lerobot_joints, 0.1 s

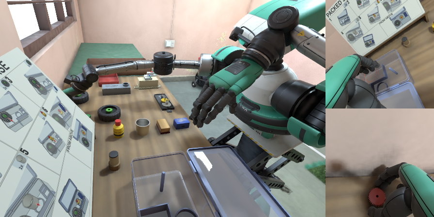R joints 106 32 -93 40 75 -48 57, 821 -325 18, 19 28 -94, 82 -57 0, 44, tips 15 17 125, 24 76 126, 6 76 125, -10 40 66, -21 39 60. L joints 130 52 -69 131 89 -103 77, 422 115 237, -1 0 -100, -100 0 1, 96, tips 15 12 123, 21 -106 124, 4 -106 125, -13 -107 122, -28 -104 102. Torso joints 112. Base. Camera 690 380 452, -37 -77 -52, -92 38 8
{"right_j1.pos": 105.9, "right_j2.pos": 32.0, "right_j3.pos": -92.6, "right_j4.pos": 40.4, "right_j5.pos": 74.9, "right_j6.pos": -47.6, "right_j7.pos": 56.5, "right_grip.pos": 45, "right_thumb_x.pos": 14.6, "right_thumb_y.pos": 17.4, "right_thumb_z.pos": 124.8, "right_index_x.pos": 23.9, "right_index_y.pos": 76.1, "right_index_z.pos": 125.7, "right_middle_x.pos": 6.5, "right_middle_y.pos": 76.1, "right_middle_z.pos": 125.2, "right_ring_x.pos": -10.3, "right_ring_y.pos": 40.3, "right_ring_z.pos": 65.9, "right_little_x.pos": -21.4, "right_little_y.pos": 39.4, "right_little_z.pos": 59.6, "left_j1.pos": 130.4, "left_j2.pos": 52.1, "left_j3.pos": -69.3, "left_j4.pos": 130.8, "left_j5.pos": 89.3, "left_j6.pos": -103.0, "left_j7.pos": 77.0, "left_grip.pos": 100, "left_thumb_x.pos": 15.1, "left_thumb_y.pos": 12.0, "left_thumb_z.pos": 123.1, "left_index_x.pos": 21.1, "left_index_y.pos": -105.7, "left_index_z.pos": 124.2, "left_middle_x.pos": 4.0, "left_middle_y.pos": -106.3, "left_middle_z.pos": 125.3, "left_ring_x.pos": -12.5, "left_ring_y.pos": -106.9, "left_ring_z.pos": 121.6, "left_little_x.pos": -28.1, "left_little_y.pos": -104.5, "left_little_z.pos": 102.2, "t1.pos": 111.9, "forward.pos": 0.0, "left.pos": 0.0, "turn_left.pos": 0.0}

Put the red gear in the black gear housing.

{"right_j1.pos": 105.9, "right_j2.pos": 32.0, "right_j3.pos": -92.5, "right_j4.pos": 40.3, "right_j5.pos": 75.0, "right_j6.pos": -47.7, "right_j7.pos": 56.4, "right_grip.pos": 34, "right_thumb_x.pos": 14.6, "right_thumb_y.pos": 23.4, "right_thumb_z.pos": 124.8, "right_index_x.pos": 23.9, "right_index_y.pos": 70.1, "right_index_z.pos": 125.7, "right_middle_x.pos": 6.5, "right_middle_y.pos": 71.1, "right_middle_z.pos": 125.2, "right_ring_x.pos": -10.4, "right_ring_y.pos": 40.5, "right_ring_z.pos": 66.0, "right_little_x.pos": -21.1, "right_little_y.pos": 39.3, "right_little_z.pos": 59.6, "left_j1.pos": 130.4, "left_j2.pos": 52.0, "left_j3.pos": -69.3, "left_j4.pos": 130.8, "left_j5.pos": 89.3, "left_j6.pos": -103.0, "left_j7.pos": 77.0, "left_grip.pos": 100, "left_thumb_x.pos": 15.1, "left_thumb_y.pos": 12.0, "left_thumb_z.pos": 123.1, "left_index_x.pos": 21.1, "left_index_y.pos": -105.7, "left_index_z.pos": 124.2, "left_middle_x.pos": 4.0, "left_middle_y.pos": -106.3, "left_middle_z.pos": 125.3, "left_ring_x.pos": -12.5, "left_ring_y.pos": -106.9, "left_ring_z.pos": 121.6, "left_little_x.pos": -28.1, "left_little_y.pos": -104.5, "left_little_z.pos": 102.2, "t1.pos": 111.8, "forward.pos": 0.2, "left.pos": 0.0, "turn_left.pos": 0.0}
